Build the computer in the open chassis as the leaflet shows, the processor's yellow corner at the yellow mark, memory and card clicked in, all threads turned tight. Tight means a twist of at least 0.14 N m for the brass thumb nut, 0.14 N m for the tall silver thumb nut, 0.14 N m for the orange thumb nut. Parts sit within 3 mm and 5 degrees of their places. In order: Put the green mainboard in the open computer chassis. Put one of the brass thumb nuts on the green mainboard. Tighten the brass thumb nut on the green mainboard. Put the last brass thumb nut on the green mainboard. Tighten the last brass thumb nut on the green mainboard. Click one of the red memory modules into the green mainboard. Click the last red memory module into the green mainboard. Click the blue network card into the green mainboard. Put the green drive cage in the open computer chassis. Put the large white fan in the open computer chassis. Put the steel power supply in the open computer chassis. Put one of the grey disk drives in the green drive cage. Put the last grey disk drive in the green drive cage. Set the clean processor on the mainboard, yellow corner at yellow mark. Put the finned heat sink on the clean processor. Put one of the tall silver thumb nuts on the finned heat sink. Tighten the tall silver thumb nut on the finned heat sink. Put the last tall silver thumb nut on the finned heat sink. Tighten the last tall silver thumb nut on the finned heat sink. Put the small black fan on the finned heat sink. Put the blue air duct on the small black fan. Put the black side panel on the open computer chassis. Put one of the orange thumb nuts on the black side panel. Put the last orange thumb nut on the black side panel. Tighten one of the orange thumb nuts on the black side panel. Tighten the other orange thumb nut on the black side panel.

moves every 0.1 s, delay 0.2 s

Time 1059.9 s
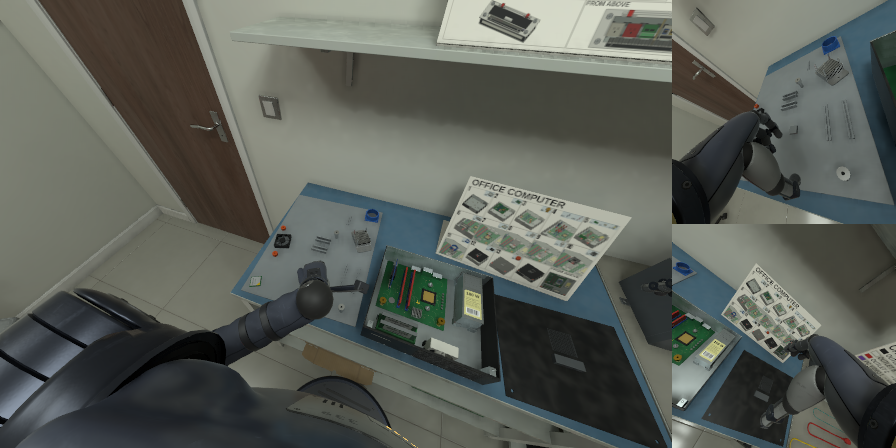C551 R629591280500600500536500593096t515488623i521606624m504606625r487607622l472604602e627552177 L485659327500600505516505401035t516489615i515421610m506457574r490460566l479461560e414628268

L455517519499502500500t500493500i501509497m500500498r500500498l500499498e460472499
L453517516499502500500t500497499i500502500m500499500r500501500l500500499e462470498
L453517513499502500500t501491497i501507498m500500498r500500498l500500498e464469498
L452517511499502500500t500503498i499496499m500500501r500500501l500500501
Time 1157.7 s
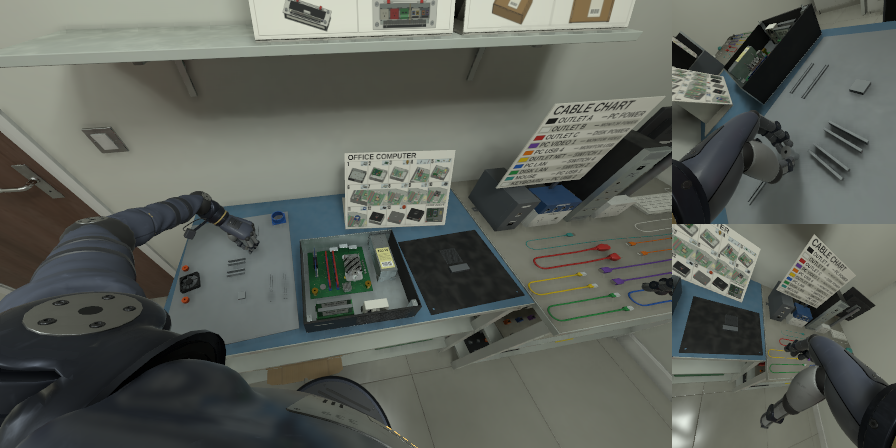C551 R629591280500600500536500593096t515488623i521606624m504606625r487607622l472604602e627552177 L419673369500600500402500519011t515466623i524440625m506442624r490460563l479461557e394585310

L520483507500489500500t501485495l500500498
L530482510500484500500t501486495i499509497r500500497l500500498
L539484513500479500500t501487496m500506497l500500498
L546487514500476500500t501488497i499508498m500505498r500499497l500499498
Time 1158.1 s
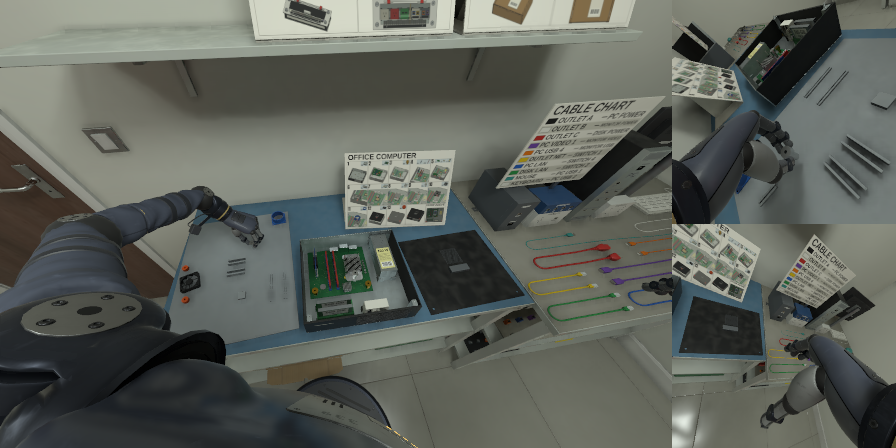C551 R629591280500600500536500593096t515488623i521606624m504606625r487607622l472604602e627552177 L428666372500600500400500503011t515466623i524440625m506442624r490460560l479460554e391581309

L549488514500473500500t501488496m500506498l500499498
L548487513500472500500t501486495e502490507
L543488509501474499500t501485495i498509497m500507497r500499499l500499499e504489510
L537489507501477499500t501488496m500507497l500499499e505490509
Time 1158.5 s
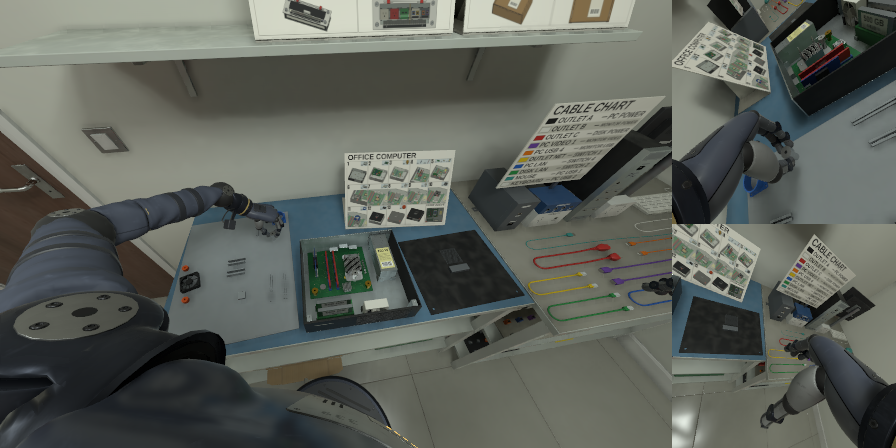C551 R629591280500600500536500593096t515488623i521606624m504606625r487607622l472604602e627552177 L448661378499600499406499465011t515466624i524440625m506442625r490459557l478459552e391577311

L534491505500479499500t501490497i498508497m500506497r500499499
L532491503500479499500t501491498i498507498m500505498r499499499
L532491502500479500500i498506498e509506507
L532490502500479500500t501491498m500504499r500499499e511516505
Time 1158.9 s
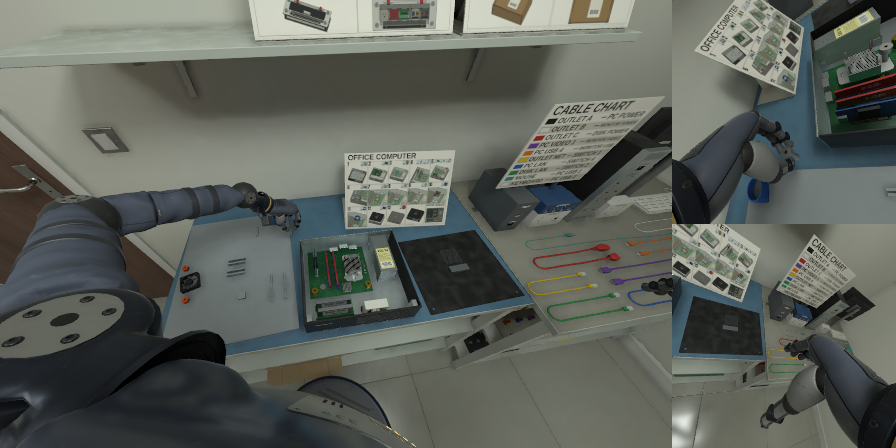C551 R629591280500600500536500593096t515488623i521606624m504606625r487607622l472604602e627552177 L463657380500600500422500437011t515467624i524441625m506442624r490458556l478458551e394575315

L534490500500475500500t500492498i499505499m500503499e515524504
L539487499500470500500t500494498i500504499m500502499r500499500e523526508
L544486496501466500500t500496499i500503499m500501499r500500501l501500501e533526514
L545487491501463501500t500497499r500501503l501501502
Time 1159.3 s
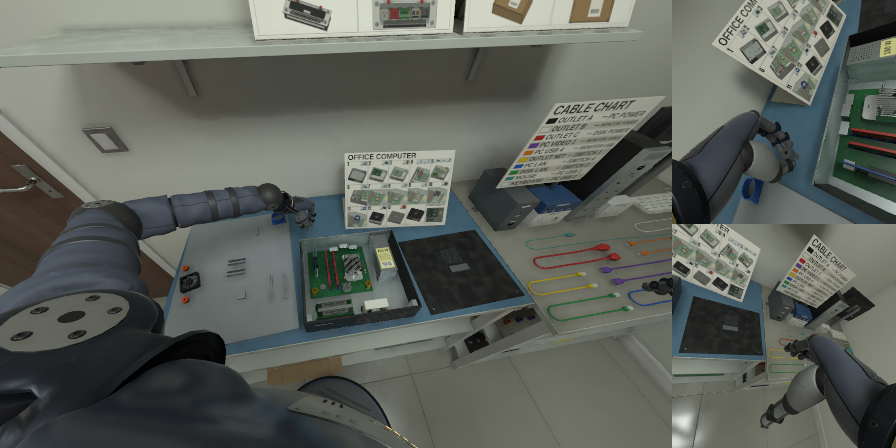C551 R629591280500600500536500593096t515488623i521606624m504606625r487607622l472604602e627552177 L479652380500600499450499413012t515468624i524440626m506442625r490457556l478458551e401583317

L544491486500462501500t500498499i499502499m500501500r500501503l501501503
L543496482500462500500t500496499r500501503l500501503
L539505478500463501500t500492498i499504499m500502499e561525510
L535513475500465501500t501489497i499506498m500504498r500500499l500500499e561520506
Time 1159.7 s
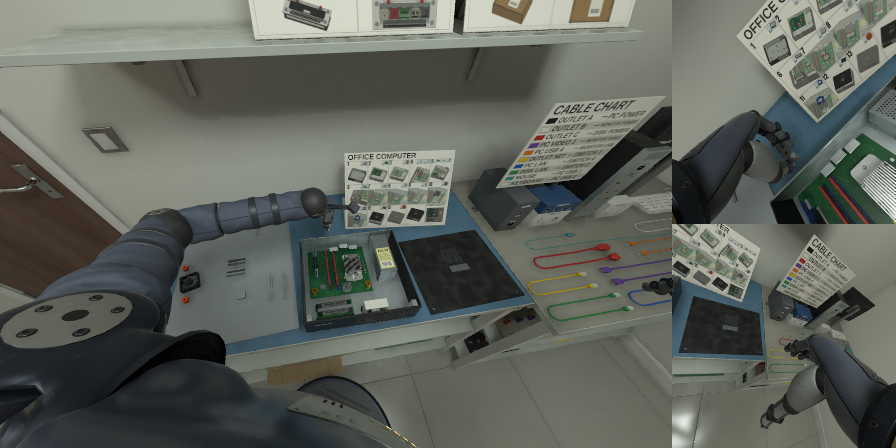C551 R629591280500600500536500593096t515488623i521606624m504606625r487607622l472604602e627552177 L498648375501600500503500400013t515469624i524440625m506442625r490458559l479459554e421595324

L529521476500469501500t501489497m500505498r500499498e554520499
L522529479500475501500r500499497l500499498e545521493
L515531484500483501500t501490497l500499498
L509527490499490501500t501491498
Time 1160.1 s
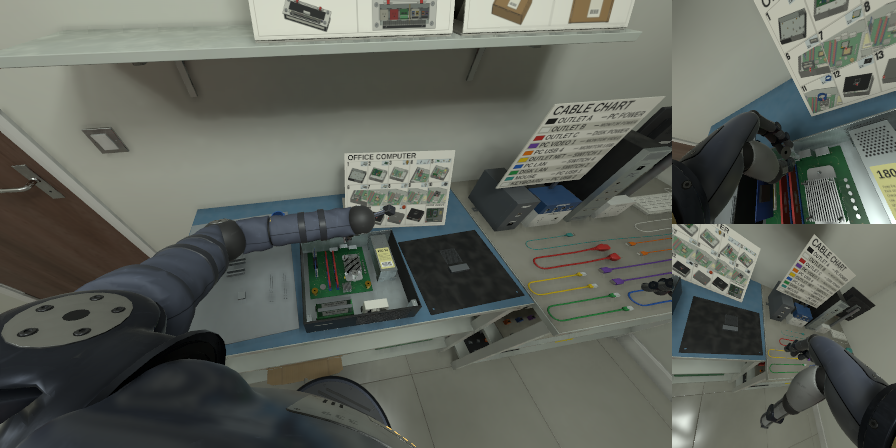C551 R629591280500600500536500593096t515488623i521606624m504606625r487607622l472604602e627552177 L510656365501600501548500412011t515468624i524441625m506442625r490458558l478459553e443604324

L504519495499495500500
L501511498t500492498i499505499m500503499r499499499
L500505500t500493498i499504499
L500502500t500495499i499503499m500502499
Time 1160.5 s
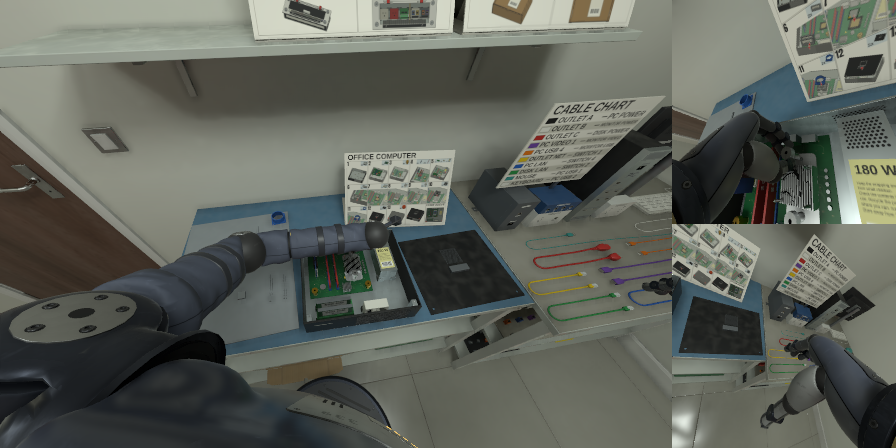C551 R629591280500600500536500593096t515488623i521606624m504606625r487607622l472604602e627552177 L513665363500600500556500417012t515468624i524441625m506442625r490457557l478459551e449608321

Lt500496499m500501499r500501501l501500501
Lt500497499i499502499r500501503l501501502
Lt500498500m500501500r500501504l501501503
Lt500497499r500501503l500501503
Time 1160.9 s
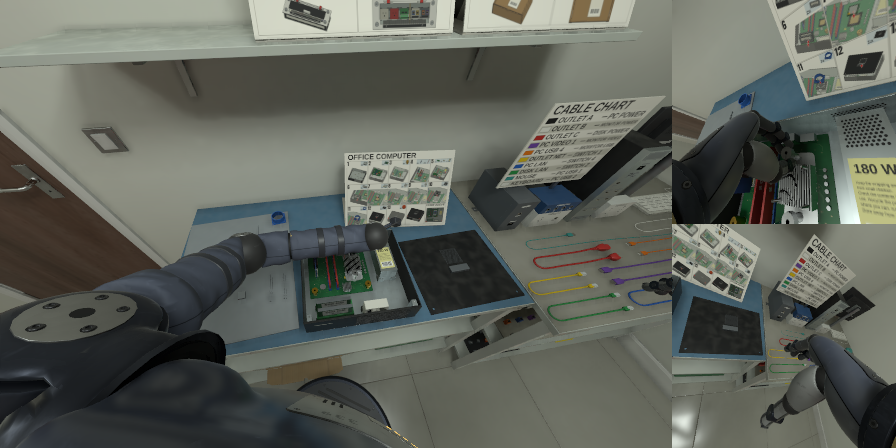C551 R629591280500600500536500593096t515488623i521606624m504606625r487607622l472604602e627552177 L513665363500600500556500417013t515469624i524440625m506442625r490458557l478459552e449609321

Lt500493498i500504499m500502499
Lt500493498i500503499r500500499l501500500
Ll501500499
Lt501493498i499504499m500503499
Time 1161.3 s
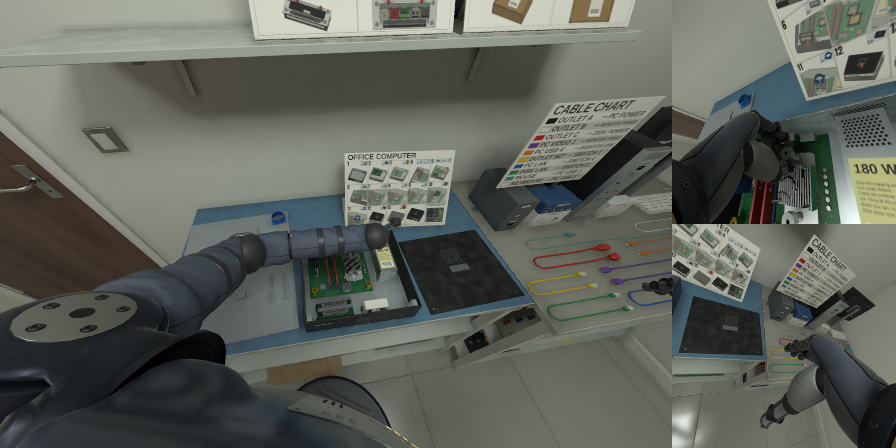C551 R629591280500600500536500593096t515488623i521606624m504606625r487607622l472604602e627552177 L513665363500600500556500417012t514468624i524440625m506442625r490459560l478460555e449609321

Lt501492498i499505499m500504499r500499498l500499498
Lt501491498r500499498
L500501500501500501500m500504498r500499498l500499498
L500503499t501493498m500503498r500499498
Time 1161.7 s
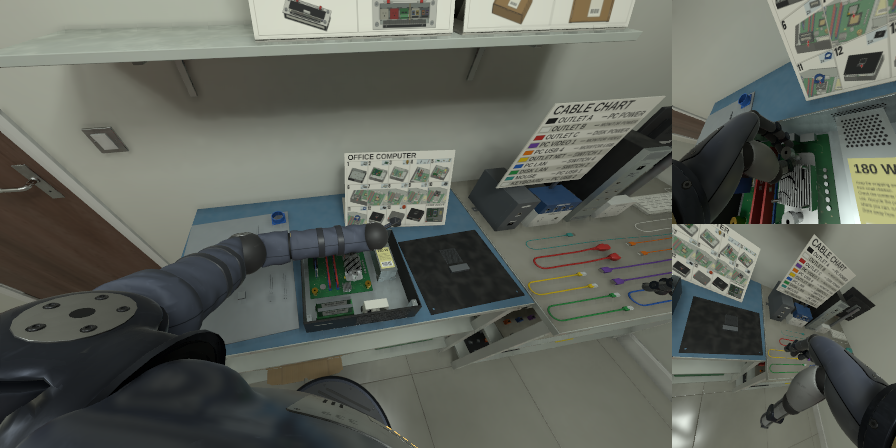C551 R629591280500600500536500593096t515488623i521606624m504606625r487607622l472604602e627552177 L513665363500600500556500417012t515468624i524441626m506442625r490458558l478459553e449609321

L500505499500500501500t500495499i499503499m500502499r500500499
L500505500500500501500t500497499r500501501l500500501
L500505500t500498499i499502499m500501500r500501503l501501502
L499505500r500501503l501501503
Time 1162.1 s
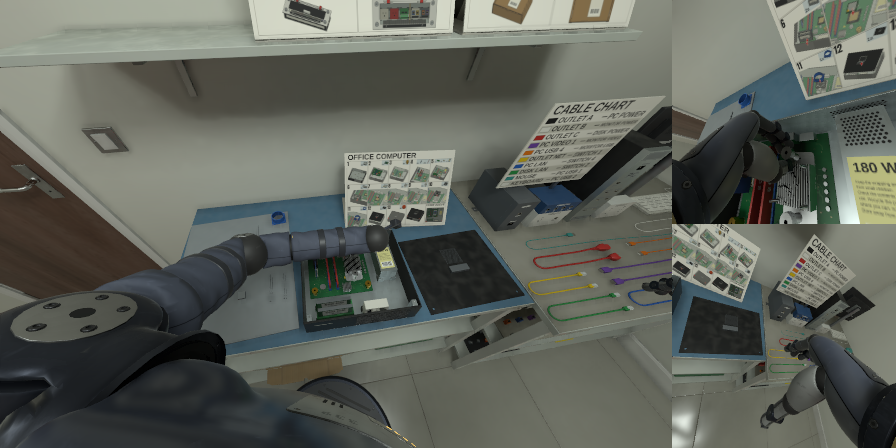C551 R629591280500600500536500593096t515488623i521606624m504606625r487607622l472604602e627552177 L513667363498600501556501417012t515468624i524440626m506442625r490458557l478459552e450609320

L499504500t500498500r500501503l501501503
Lt501493498i500503499m500502499
L500501500t502489497i500504499m500503498r500500499l500500499
R500500500 Lt502488497i499504499r500499497
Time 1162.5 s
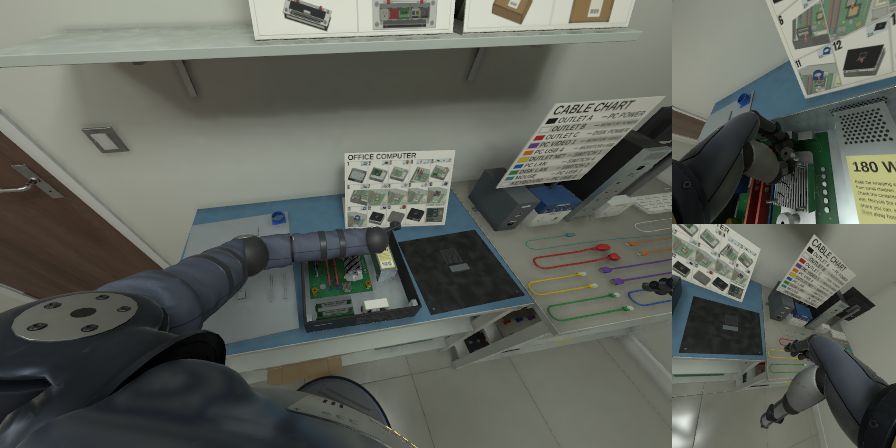C551 R629591280500600500536500593096t515488623i521606624m504606625r487607622l472604602e627552177 L513668363498600501556502417012t514469624i524441625m506442625r490459561l479460555e451610320

Lt501490498l500499498
Lt501489497i499505498m500505498r500499498l500499498
Lr500499498l500499498
Lt502491498i499504499m500504499
Lt502492498m500503499
hold
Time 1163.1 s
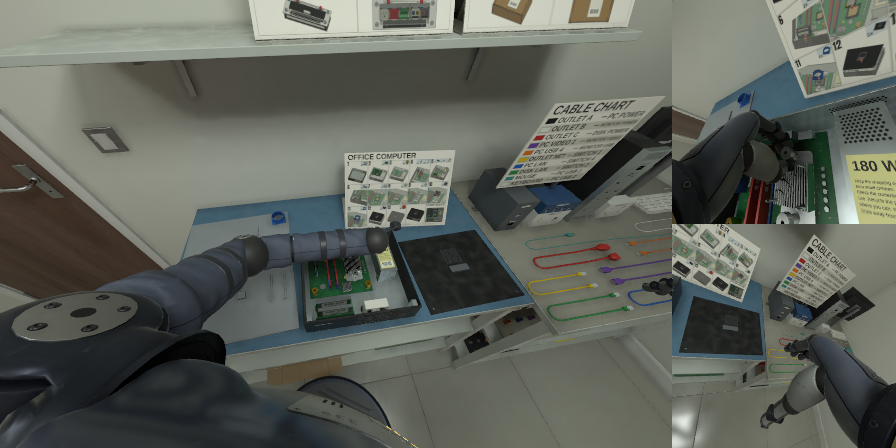C551 R629591280500600500536500593096t515488623i521606624m504606625r487607622l472604602e627552177 L513669362498600501556502417012t514468624i524441625m506442625r490457557l478459552e451610320

L500501500500507500500t502488496i499505498m500505498
L500501500500519500500
L500501501500530500500e472490507
L499501501500539500500t501486496i499507498m500506498
L499501501500543500500t501482494i499509497m500507497
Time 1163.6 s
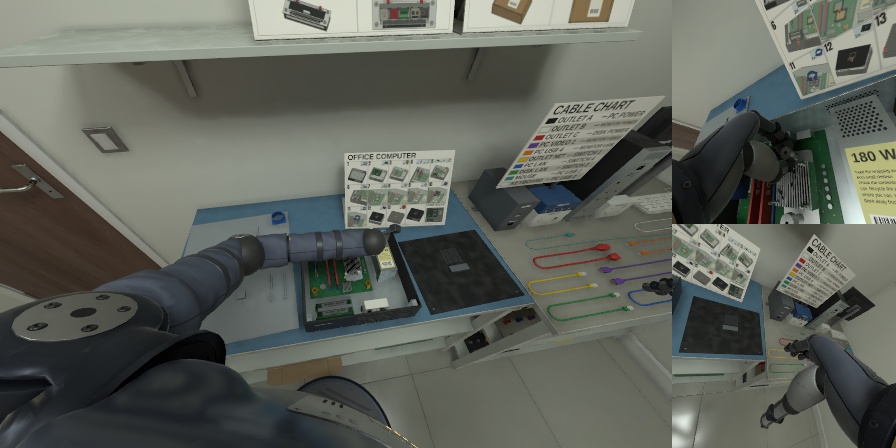C551 R629591280500600500536500593096t515488623i521606624m504606625r487607622l472604602e627552177 L513669362498600501539502408011t515468624i523441625m506442625r490457557l478459552e444608321

L500501501500545500500t501480494m500508497l500500499e462480506
L500500500500535500500t501482494m500507497r499499499
L499500500500517499500t500483494i498508497m500506497
Lt500486496i498507498
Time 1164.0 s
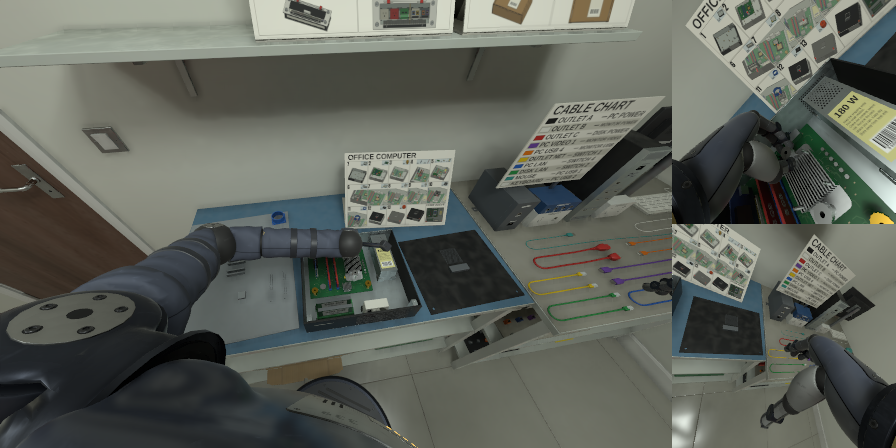C551 R629591280500600500536500593096t515488623i521606624m504606625r487607622l472604602e627552177 L513669363499600502478502402010t516467624i524442625m506443625r490457556l478459551e429600324

Lt499489496i498506498m500504498
Lt499490497i498505498
L500501501t500495499i499503499m500502499
Lt500499500i501500500m500501500
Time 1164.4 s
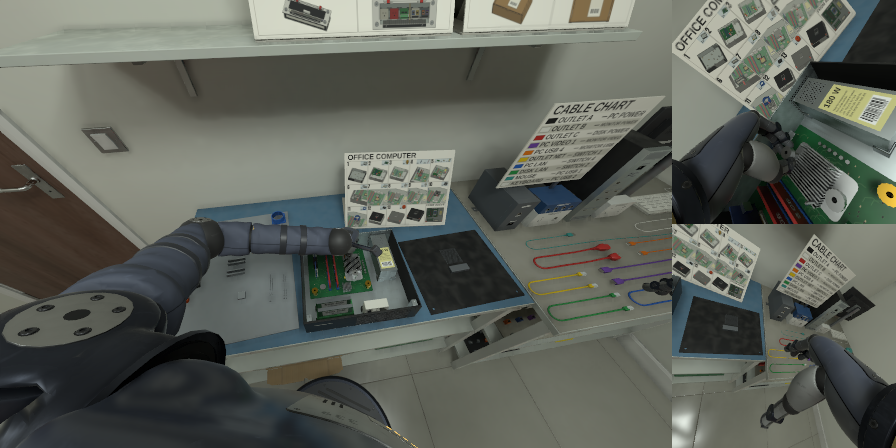C551 R629591280500600500536500593096t515488623i521606624m504606625r487607622l472604602e627552177 L513669362500600502470502405011t516468624i524441625m507442625r489457556l478459551e428600324

L500500501498489500500t500501500i501499500m500499500
L500500501495468501500t500502500i500497500m500497500
L500500502493453500500t500503500i500496500m500496500e538516497
L501499501493448499500t500504500i500494500m500493500r500501502l500501501
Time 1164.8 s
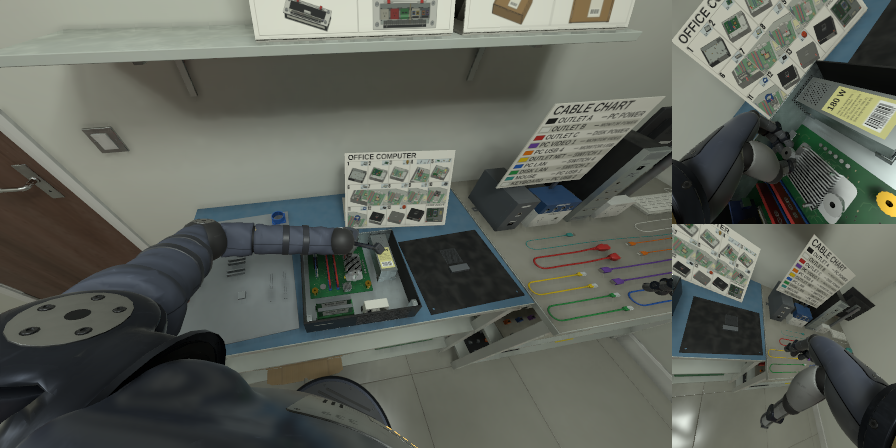C551 R629591280500600500536500593096t515488623i521606624m504606625r487607622l472604602e627552177 L513669363499600498492498400015t516470624i525439625m507441625r489457556l478459551e433603323

L500498501494447498500i500496500r500502506l501502505
L498499501495447497500t500501500m500495501r500501504l501501504e538510494
L498499500495447496500t500499500r501503504l501502504
L498498500496448495500r501502504l501501504
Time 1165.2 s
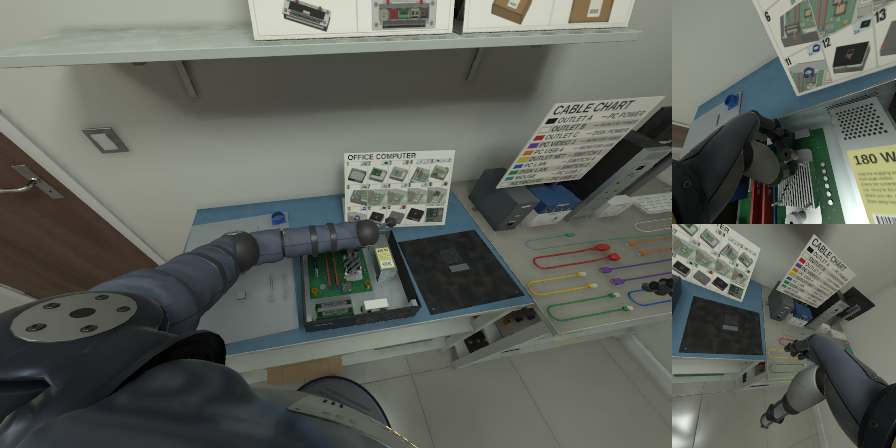C551 R629591280500600500536500593096t515488623i521606624m504606625r487607622l472604602e627552177 L513669363508599491564488424025t515474624i524434625m507434625r490458560l478460554e449609321

L499499499497460496500r500501505
L499500499499481498500l500499503
L500500500500495500500l500500501
Ll500500501
